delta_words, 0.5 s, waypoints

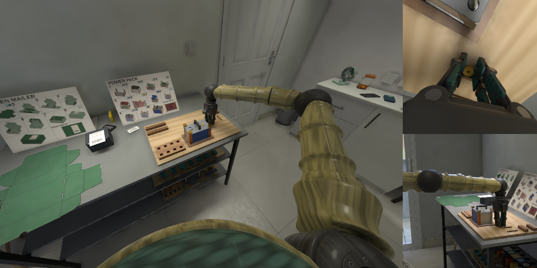R 60 578 763, 0 100 1, -63 0 78, 22. Camera 618, 0 67 74, 100 0 0

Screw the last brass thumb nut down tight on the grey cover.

R left 1 up 11 near 1 close 22
